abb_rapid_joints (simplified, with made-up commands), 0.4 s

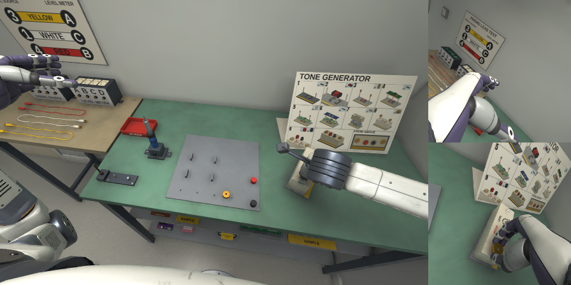R joints 58 55 -79 130 30 -97 100, 462 -229 929, 1 0 -100, 87 -49 0, 16, tips 14 30 124, 24 59 125, 6 62 125, -10 43 56, -22 42 50. L joints 17 33 46 140 53 -94 77, 443 401 1246, 76 -56 -33, -61 -79 -6, 96, tips 15 12 123, 21 -106 124, 4 -106 125, -13 -107 122, -28 -104 102. Torso joints 739. Base. Camera 127 13 1446, 64 10 -76, 15 -99 0
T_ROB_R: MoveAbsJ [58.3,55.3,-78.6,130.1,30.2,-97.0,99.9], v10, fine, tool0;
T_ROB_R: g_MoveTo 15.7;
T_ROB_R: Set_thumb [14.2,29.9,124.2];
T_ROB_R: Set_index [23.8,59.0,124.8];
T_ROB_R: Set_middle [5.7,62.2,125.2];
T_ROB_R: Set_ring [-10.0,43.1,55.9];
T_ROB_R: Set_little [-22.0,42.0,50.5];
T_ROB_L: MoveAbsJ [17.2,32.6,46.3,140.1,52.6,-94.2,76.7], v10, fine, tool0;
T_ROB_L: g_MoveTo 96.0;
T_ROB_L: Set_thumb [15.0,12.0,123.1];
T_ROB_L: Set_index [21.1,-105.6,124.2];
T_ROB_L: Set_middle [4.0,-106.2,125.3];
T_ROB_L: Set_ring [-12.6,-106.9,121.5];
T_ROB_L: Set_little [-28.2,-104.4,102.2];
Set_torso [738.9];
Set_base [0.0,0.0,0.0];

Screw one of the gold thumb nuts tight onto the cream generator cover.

T_ROB_R: MoveAbsJ [58.3,55.3,-78.5,130.1,30.4,-97.3,99.9], v10, fine, tool0;
T_ROB_R: g_MoveTo 1.7;
T_ROB_R: Set_thumb [14.8,38.0,121.5];
T_ROB_R: Set_index [22.8,56.5,123.8];
T_ROB_R: Set_middle [5.9,57.8,123.5];
T_ROB_R: Set_ring [-10.2,42.6,55.7];
T_ROB_R: Set_little [-21.6,42.0,50.4];
T_ROB_L: MoveAbsJ [17.2,32.6,46.3,140.3,52.6,-94.2,76.8], v10, fine, tool0;
Set_base [0.1,0.1,0.0];
